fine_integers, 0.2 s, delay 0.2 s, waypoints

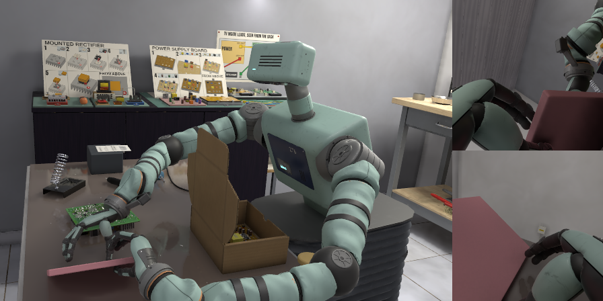R 738 95 21, 20 58 -79, 98 -6 21, 70, tips 12 -2 104, 18 81 106, 3 81 105. L 704 209 81, 46 -78 -42, 4 50 -87, 27, tips 13 -13 104, 18 -52 105, 4 -53 105. Base. Camera 869 954 513, -44 -86 -27, -90 44 7
73800,9501,2060,-19245,-19458,-8413,7016,1217,-206,10427,1777,8078,10570,300,8062,10535,70390,20874,8069,-2789,23228,-13613,2735,1318,-1271,10423,1767,-5226,10540,356,-5305,10509,0,0,0

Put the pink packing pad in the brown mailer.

73897,9658,1827,-19147,-19472,-8536,6928,706,-150,10349,1776,8095,10567,299,8066,10531,70475,21501,6869,-2704,23451,-13226,1981,1346,-1275,10448,1768,-4337,10549,357,-4541,10512,33,77,6
